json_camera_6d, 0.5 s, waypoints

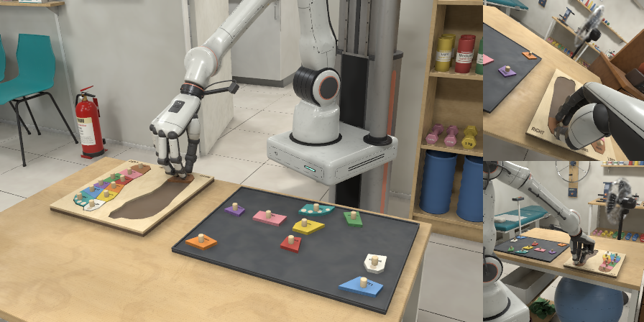R -154 20 1318, 5 93 37, -60 33 -73, 13, tips 22 50 177, 34 83 178, 9 84 178, -14 58 92, -31 56 83. Camera 588, -4 -91 -40
{"arm": {"position": [-0.154, 0.020, 1.318], "rotation": [0.798, 0.191, -0.571, -0.600, 0.326, -0.730], "gripper": 0.013, "thumb": [0.022, 0.050, 0.177], "index": [0.034, 0.083, 0.178], "middle": [0.009, 0.084, 0.178], "ring": [-0.014, 0.058, 0.092], "little": [-0.031, 0.056, 0.083]}}

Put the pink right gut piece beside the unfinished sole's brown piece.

{"arm": {"position": [-0.129, 0.000, 1.280], "rotation": [0.793, 0.193, -0.578, -0.607, 0.322, -0.726], "gripper": 0.016, "thumb": [0.022, 0.048, 0.177], "index": [0.034, 0.085, 0.178], "middle": [0.009, 0.086, 0.178], "ring": [-0.014, 0.057, 0.093], "little": [-0.030, 0.056, 0.084]}}
